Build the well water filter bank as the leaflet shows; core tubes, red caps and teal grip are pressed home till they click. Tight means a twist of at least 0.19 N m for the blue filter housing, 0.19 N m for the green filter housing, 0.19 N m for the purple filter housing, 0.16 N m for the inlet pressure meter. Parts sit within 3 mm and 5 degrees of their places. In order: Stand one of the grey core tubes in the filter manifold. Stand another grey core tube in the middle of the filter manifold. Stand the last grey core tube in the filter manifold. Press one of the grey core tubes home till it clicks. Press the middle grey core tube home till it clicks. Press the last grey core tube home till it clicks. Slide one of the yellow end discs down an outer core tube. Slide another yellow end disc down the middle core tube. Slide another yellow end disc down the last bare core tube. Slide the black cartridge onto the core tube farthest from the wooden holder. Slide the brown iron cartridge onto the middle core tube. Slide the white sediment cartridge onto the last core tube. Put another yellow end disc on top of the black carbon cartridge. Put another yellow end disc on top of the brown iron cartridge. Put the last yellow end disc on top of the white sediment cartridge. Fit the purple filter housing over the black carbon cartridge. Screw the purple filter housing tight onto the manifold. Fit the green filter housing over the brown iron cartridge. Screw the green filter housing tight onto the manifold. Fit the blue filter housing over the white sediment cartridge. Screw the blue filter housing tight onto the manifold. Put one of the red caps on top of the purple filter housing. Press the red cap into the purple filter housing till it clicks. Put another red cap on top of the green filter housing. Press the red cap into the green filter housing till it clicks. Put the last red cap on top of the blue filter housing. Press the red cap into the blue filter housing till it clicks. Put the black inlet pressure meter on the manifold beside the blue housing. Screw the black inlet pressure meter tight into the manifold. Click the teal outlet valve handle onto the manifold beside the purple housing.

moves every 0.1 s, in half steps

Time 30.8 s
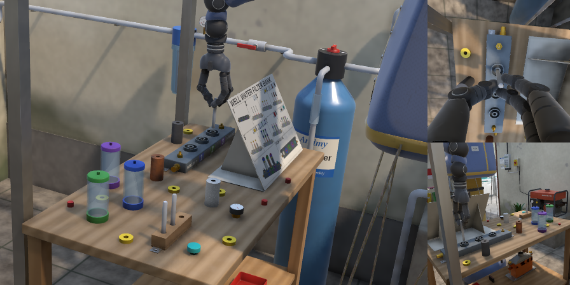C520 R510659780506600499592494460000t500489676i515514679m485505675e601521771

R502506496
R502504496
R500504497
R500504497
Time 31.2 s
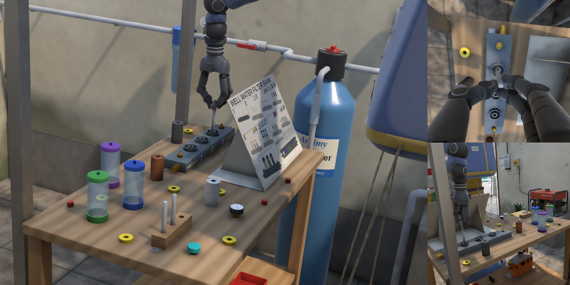C520 R510661780506600499592494460000t500489676i515514679m485505675e600522770

R503506497
R503506497
R503506497
R500506497
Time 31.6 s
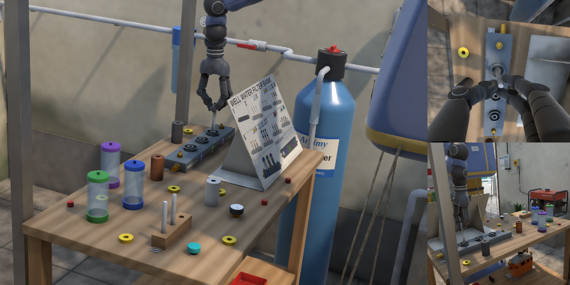C520 R511663780507600499592494460000t500489676i515514679m485505675e600523770

R500508497
R500508497
R503506497
R503506497
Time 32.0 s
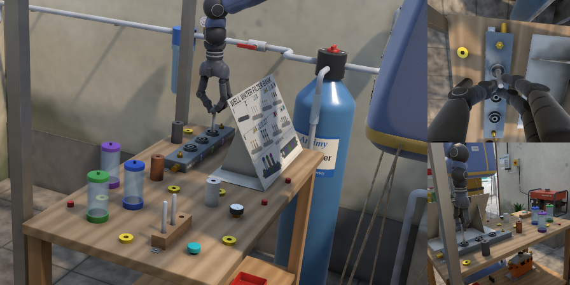C520 R510665780507600499592494460000t500489676i515514678m485505675e599524770

R500496497
R500494497
hold
hold
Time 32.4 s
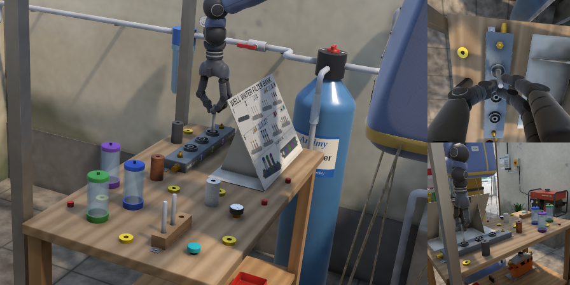C520 R510665780507600499592494460000t500489676i515514678m485505675e599524770

hold
hold
R502494496t500504498i500491497
Rt500501499i500497499
R500494497t500499500i500501500m500501500
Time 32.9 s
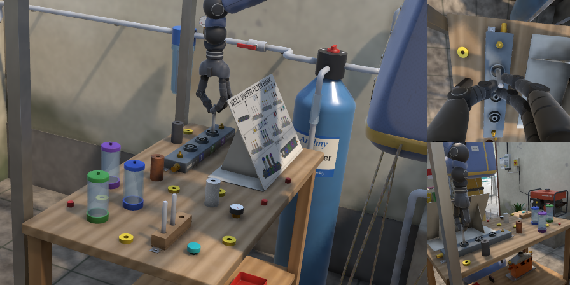C520 R510664780506600499592494460000t500487676i515514679m485505675e599524770

R501492499t500498500i500502500m500503500
R501476499t500497500i500503500m500504500
R502458493t500501500i500500499m500501500
R497450473t500495500i500505500m500507501
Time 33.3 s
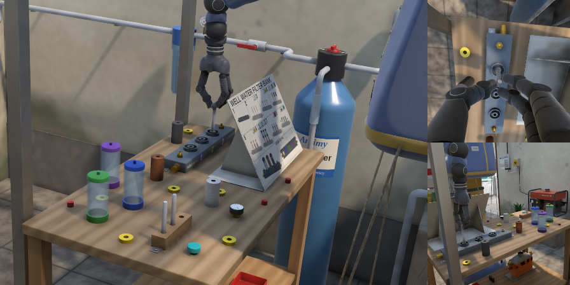C520 R510659779506600499592494460003t500486676i515516678m485507675e601522771

R491456449t500493500i500505500m500511502
R481468420t500492500i500505500m500512502
R476482400500500500500e467494487
R476492390m500505501
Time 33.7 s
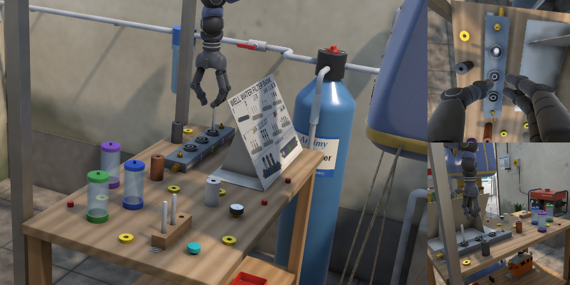C520 R506654762506600500592495460019t500478676i515521678m485519677e598519770

R476494390
R477498388500500500500
R476498390500500503500
R477500391e453504478
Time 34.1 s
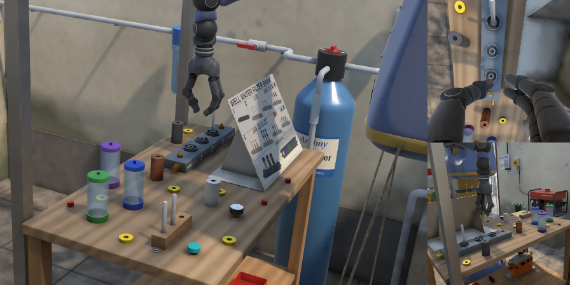C520 R500654739505600501592496460021t500478676i515521678m485521678e590520766

R477498391
R476498387
R476498387499500501500
R478500390
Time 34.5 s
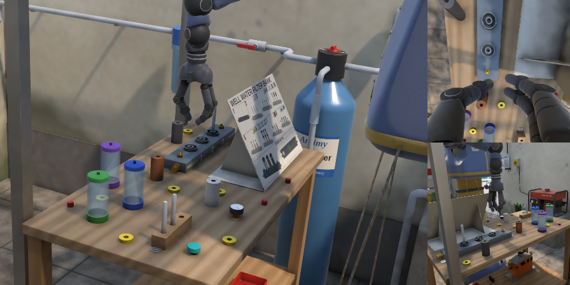C520 R494654716504600500592496460021t500478676i515521678m485521678e578521761

R481498390499500501500e446512468
R484498390e445504466
R485498389500500503500e445506463
R488498386
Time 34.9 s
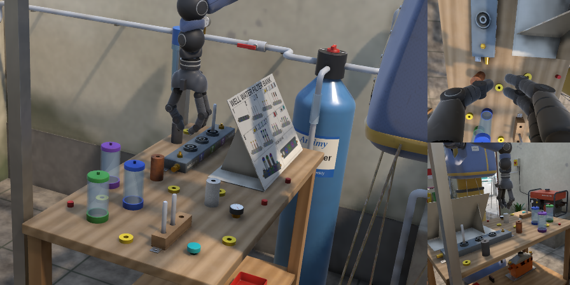C520 R490654696503600500592497460021t500478676i515521678m485521678e566522753

R491500386
R491498386499500501500
R495500388e446514455
R498500388e443508449
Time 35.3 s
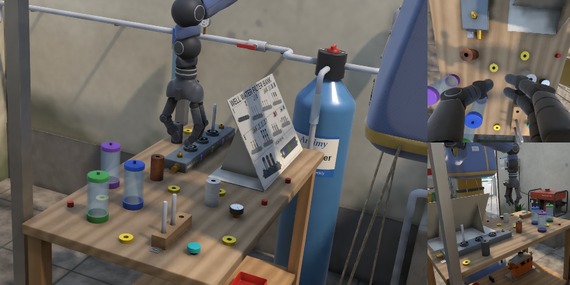C520 R488655673502600500592498460021t500478676i515521678m485521678e553525743

R500498387
R501500385500500503500
R503500387
R503500387
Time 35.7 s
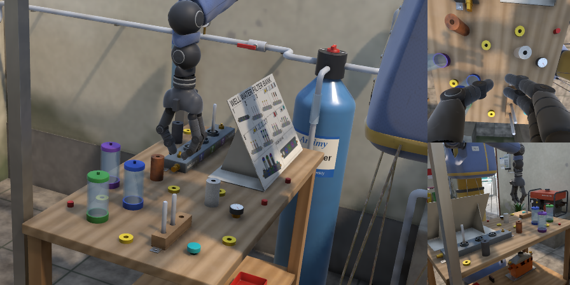C520 R487655646501600500592499460021t500478676i515521678m485521678e541527731

R500498387e444514429
R500500387e444512424
R500500387e448516423
R501498388500500503500e453514424
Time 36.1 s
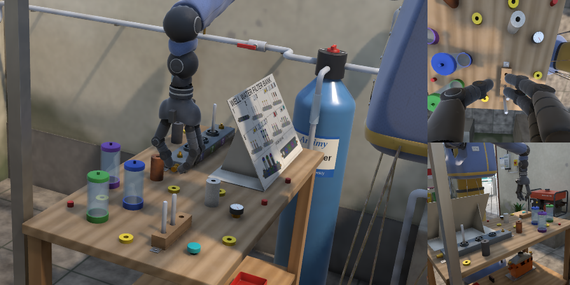C520 R486655625501600500592499460021t500478676i515521678m485521678e528530714

R502500390e453494416
R503506411e458476422
R497504435e470484441
R503520465e484512471
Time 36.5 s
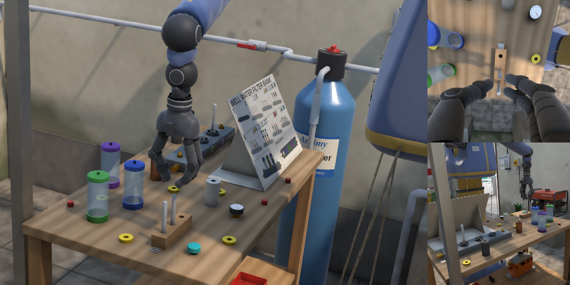C520 R486657605500600501592500460021t500478676i515521678m485521678e519527698

R501516489
R501514501
R501508499
hold
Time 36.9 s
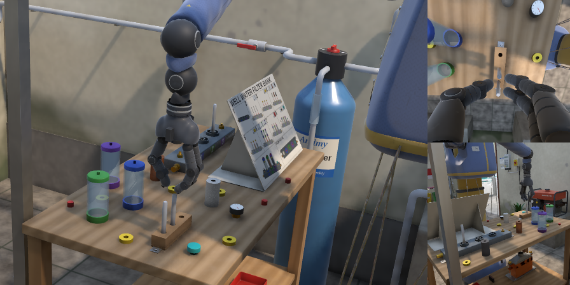C520 R486660605500600500592500460021t500478676i515521678m485521678e519529696

hold
hold
hold
hold
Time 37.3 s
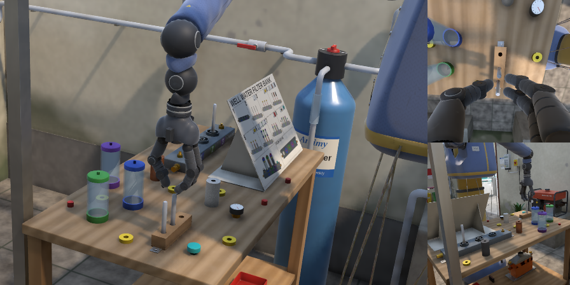C520 R486660605500600500592500460021t500478676i515521678m485521678e519530696

hold
R501498499
R501498499
R501498499
hold
R501498499
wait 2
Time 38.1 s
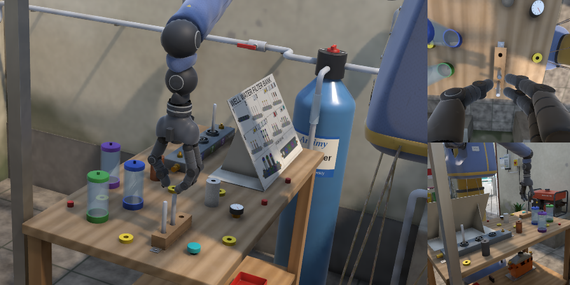C520 R486660605500600500592500460021t500478676i515521678m485521678e519530697

R500510497t500501500i500498500
R500524497t500504499i500496499m500497500
R501534499t500501500i500498500m500499500
R500538497t500504499i500496499m500496499
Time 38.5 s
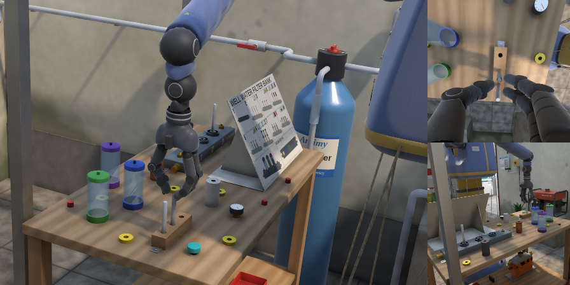C520 R486666605500600500592500460017t500480676i515519678m485519678e519533696

R500536497t500501500i500499500m500499500
R501530499t500504499i500497499m500497499
R501518499t500503501i500496501m500497501
R500506497t500503501m500497501
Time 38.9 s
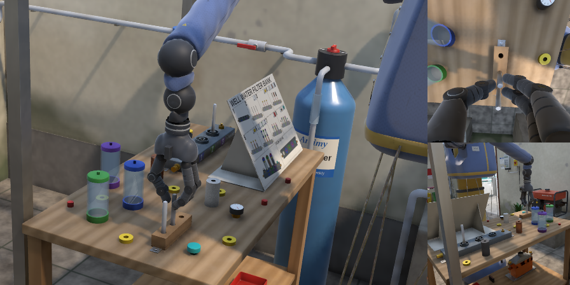C520 R486672606500600500592500460010t500483676i515516678m485516678e519538695

Rt500503501i500496501m500497501
Rt500504500i500494500m500495500
Rt500505500i500494499m500494500
Rt500500499i500499499m500494500
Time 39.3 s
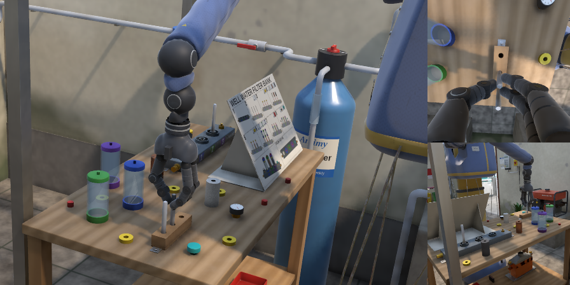C520 R486672605500600500592500460003t500486677i515513679m485511678e518538695

Rt500499500m500495500
Rt500504498i500495498m500499499
Rt500508498i500492498m500497498
Rt500512496i500489497m500495497
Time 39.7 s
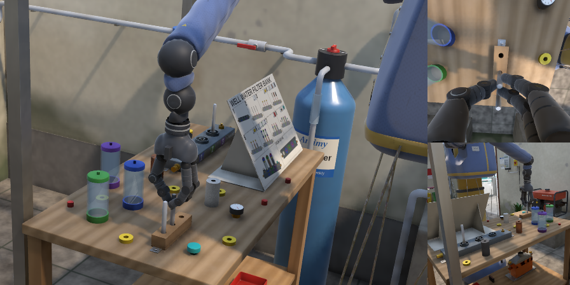C520 R486672605500600500592500460001t500487676i515513679m485508677e519538695

R503496497
R503480497i500488495
R500460497
R501448499e501462507
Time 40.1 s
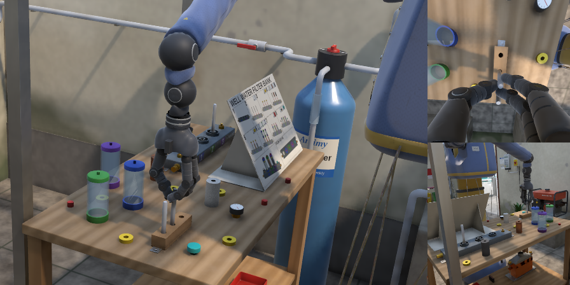C520 R486666605500600500592500460000t500489676i515513679m485504676e519535696

R503446506
R503452536
R507462570
R510476597
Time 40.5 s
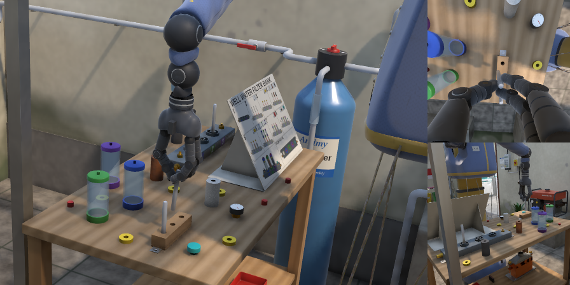C520 R487658616500600500592501460000t500489676i515513679m485504676e522527704

R510484607500500497500
R509490608e551484583
R509494608e554484580
R510494607e557486578
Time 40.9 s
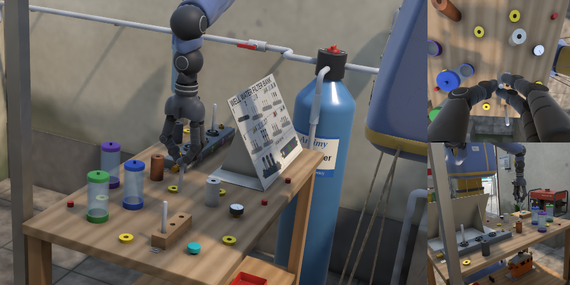C520 R489656640501600500592499460000t500489676i515513679m485504676e534524722

R510494607501500499500e557488572
R509496605500500497500e558490566
R509496608e562488568
R510496610501500499500
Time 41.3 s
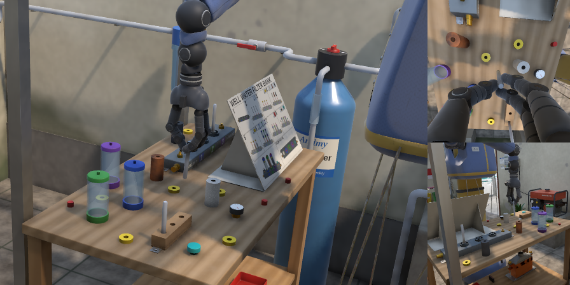C520 R492655663502600500592498460000t500489676i515513679m485504676e547521737

R509492608503500497500
R512496608
R509494608e560490551
R509496608501500499500e560490548
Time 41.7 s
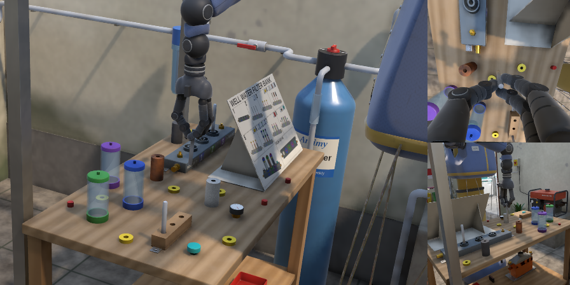C520 R494655686503600500592497460000t500489676i515513679m485504676e560518748

R508494607e559492544
R509496600501500499500e553496538
R510492594501500499500e548490532
R510494597
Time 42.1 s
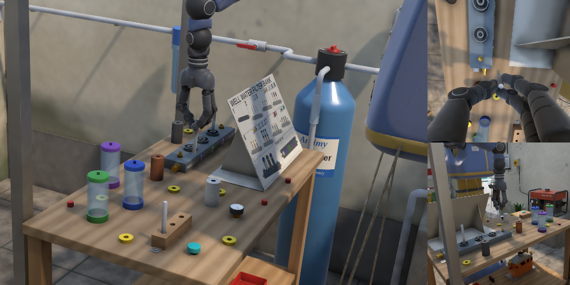C520 R496655708504600500592496460000t500489676i515513679m485504676e572516756

R509494602501500499500
R509494608501500499500
R509494608e539496522
R510494610501500499500e537496520
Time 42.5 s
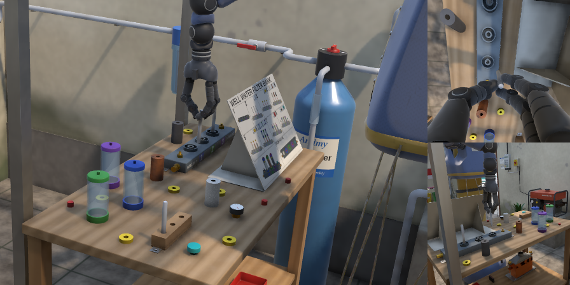C520 R498654729505600500592495460000t500489676i515513679m485504676e582515762

R510494607501500499500e530498516
R510496607e530504516
R506494602e525504513
R508506580e511510506
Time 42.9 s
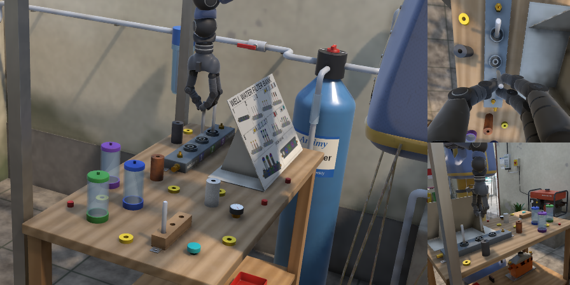C520 R501654754506600500592494460000t500489676i515513679m485504676e589514766

R506518548
R503522521503500500500
R503520503
R502512496
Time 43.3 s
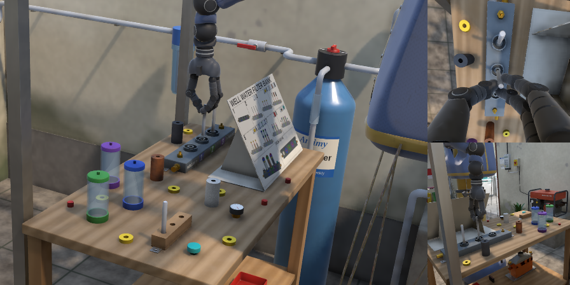C520 R501659759506600500592494460000t500489676i515513679m485504676e590517766

R502504496
R500500497
hold
Rt500507497i500487495
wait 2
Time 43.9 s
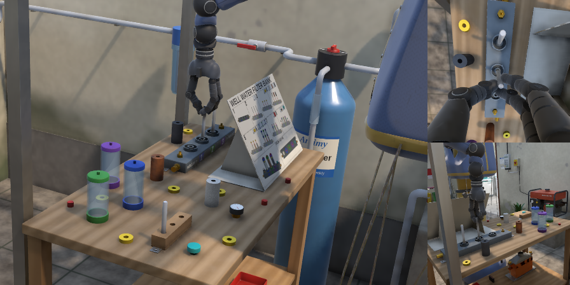C520 R501660759506600501592495460000t500489676i515513679m485504676e589517766

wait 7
R502496496
R502494496
R502494496
hold
hold
hold
R500498500
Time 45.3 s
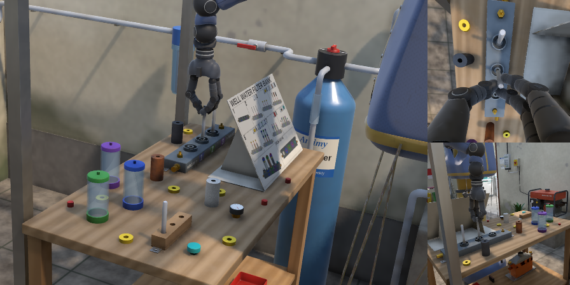C520 R501659759506600501592495460000t500489676i515513679m485504676e589517766

R499498501
R500500500
R501504499
R503506497
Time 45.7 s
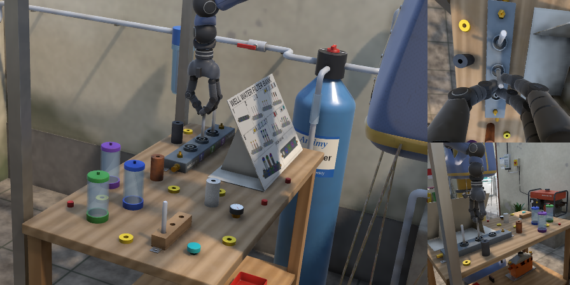C520 R501660759506600501592495460000t500489676i515513679m485504676e589518766

R502506496
R500506497
R500508497
R500508497
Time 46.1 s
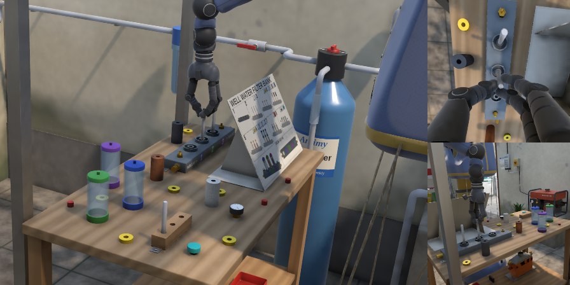C520 R501663759506600501592495460000t500489676i515513679m485504676e589519766

R503508497
R503506497
R501506499
R500502497
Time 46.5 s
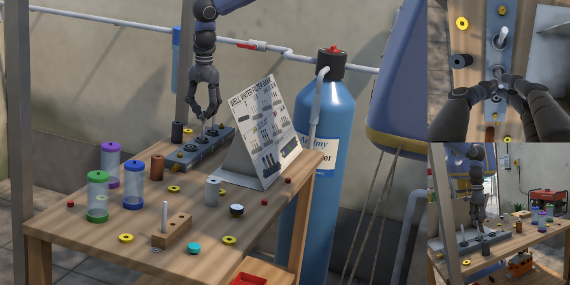C520 R501664759506600501592495460000t500489676i515513679m485504676e588520766

R502496496
hold
hold
hold
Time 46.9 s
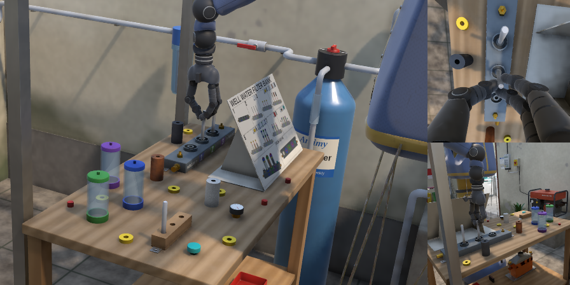C520 R501664759506600501592495460000t500489676i515513679m485504676e588520766

hold
hold
R501494499t500505498i500490496
Rt500501500i500497499
R500494497t500499500i500501500m500501500
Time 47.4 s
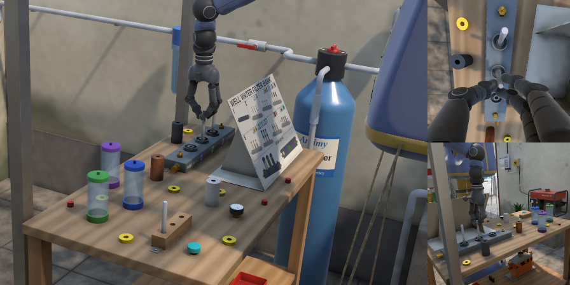C520 R501664759506600501592495460000t500488677i515513679m485504676e588520766

R502492496t500498500i500502500m500503500
R502476496t500497499i500503499m500505500
R500458494t500501499i500499499m500501500
R497450473t500495500i500504500m500507501
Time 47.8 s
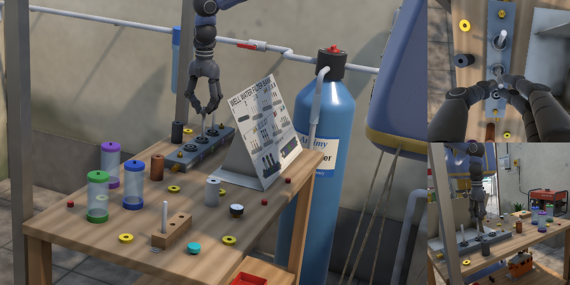C520 R501659759506600501592495460003t500486676i515515679m485507675e590518766

R497456446t500492501i500507500m500511502
R494470416499500501500i500506500m500512502
R491484395t500495500m500509501e471498486
R490492385500500500500m500505501e461500481
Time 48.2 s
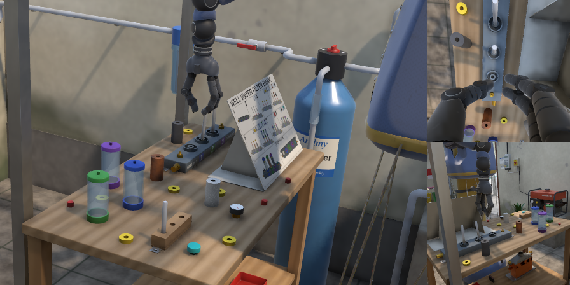C520 R499654744505600500592495460019t500478677i515521679m485518677e588515765

R489494383e456506478
R490500385i500500499e454510477
R491500386499500501500e452508474
R490498388
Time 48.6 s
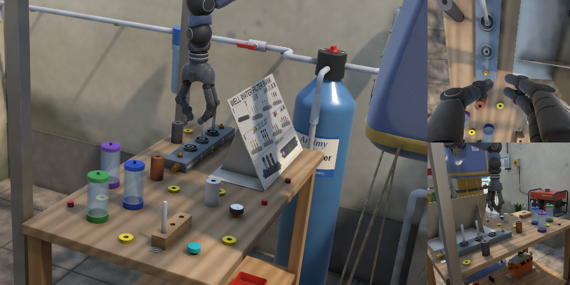C520 R496654717505600501592496460021t500478676i515521678m485520678e578515760

R490498390
R492502393499500501500
R492500396e451508466
R491498395
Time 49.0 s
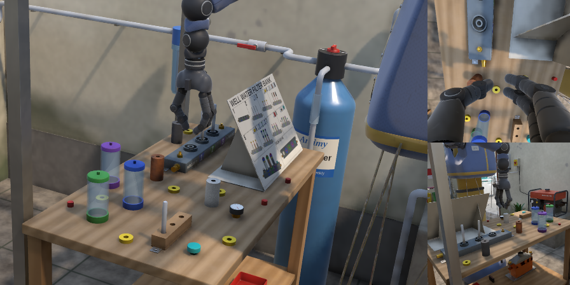C520 R493654695504600500592497460021t500478676i515521678m485520678e567517753

R488498389
R490500388499500501500
R490500385e443516452
R491500386500500503500e442512448
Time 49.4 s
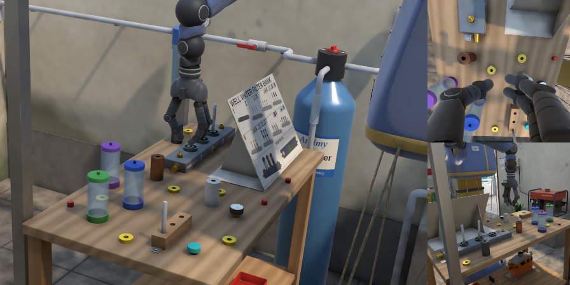C520 R490655671503600500592497460021t500478676i515521678m485520678e554519743

R490498385e439510442
R490498385e441514441
R490500385e439516433
R491502386499500501500e444518432
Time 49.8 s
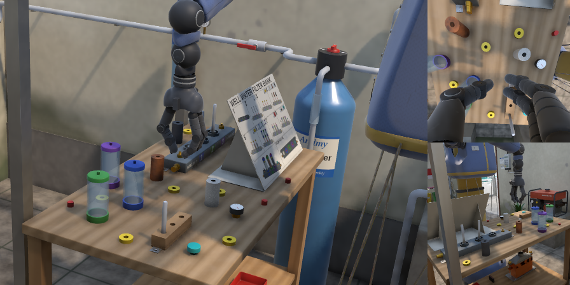C520 R487655647502600500592498460021t500478676i515521678m485520678e540521729

R491500386
R491498386
R490498385500500503500
R488500386e450514418
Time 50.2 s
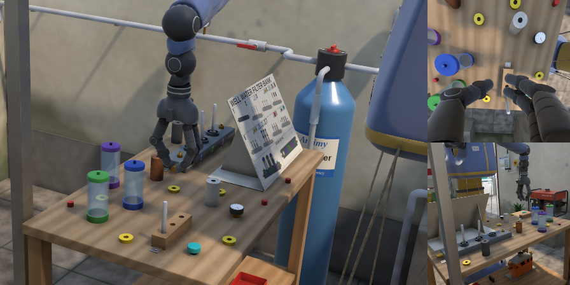C520 R485655626501600500592499460021t500478676i515521678m485520678e528525713

R491500386e452510414
R491500386
R491502389
R493504406
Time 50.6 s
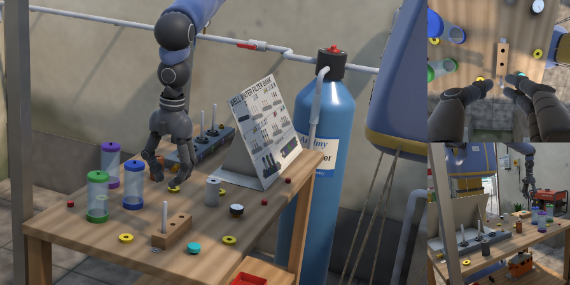C520 R482656600501600500592499460021t500478676i515521678m485520678e517527694

R493508430
R498516462
R502520487
R501514499
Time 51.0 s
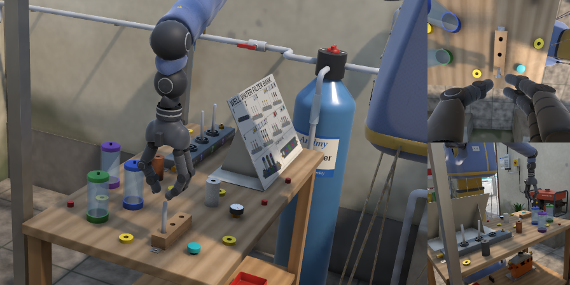C520 R481660594501600500592500460021t500478676i515521678m485520678e514531686

R500506500
hold
hold
R502498496
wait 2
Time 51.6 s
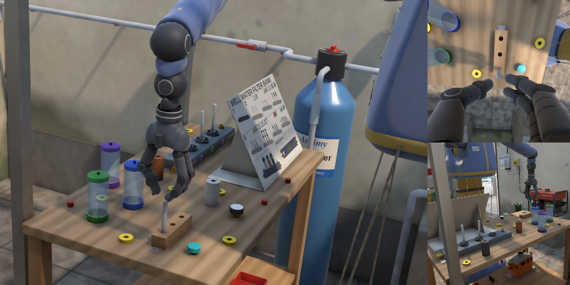C520 R481660593500600500592500460021t500478676i515521678m485520678e514532686

hold
hold
hold
R501500499
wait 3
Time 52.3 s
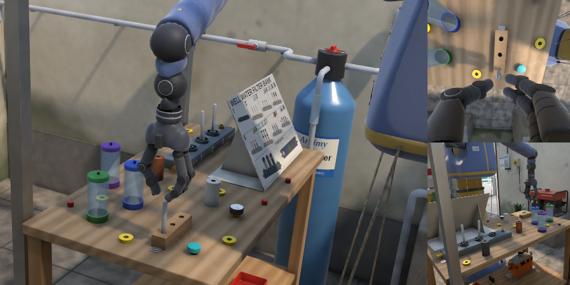C520 R481661594500600500592500460021t500478676i515521678m485520678e514532686

R500510497t500501500m500499500
R500522497t500504499i500497499m500497499
R501534499t500501500i500499500m500499500
R501538499t500504499i500497499m500497499
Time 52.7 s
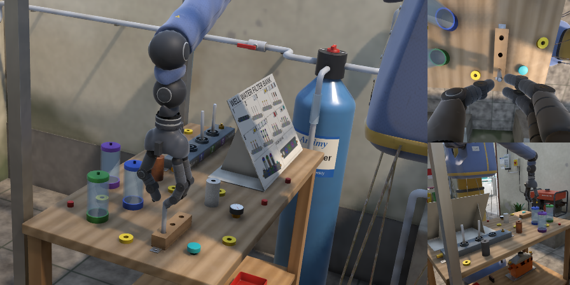C520 R481666594501600500592499460017t500480676i515520677m485519678e514535685

R501538499t500500501i500501500m500500501e499520493
R501530499500500503500t500503499i500498499m500497499e500514497
R501516499t500503501i500497501m500496501e500514497
R501506499t500504500i500497501
